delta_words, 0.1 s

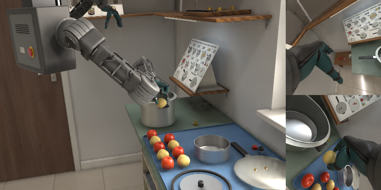R 74 498 1427, 7 95 -32, 87 10 48, 31, tips 15 15 124, 15 76 125, 6 45 63, -10 44 56. L -194 125 1858, 0 100 0, -74 0 -67, 96, tips 15 12 123, 21 -106 124, 4 -106 125, -13 -107 122. Base. Camera 687, -2 31 95, 100 6 0

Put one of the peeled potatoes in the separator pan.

R left 3 up 38 away 31 cw 5 close 15t500512498i502489498m500500500 L right 0 B500500500
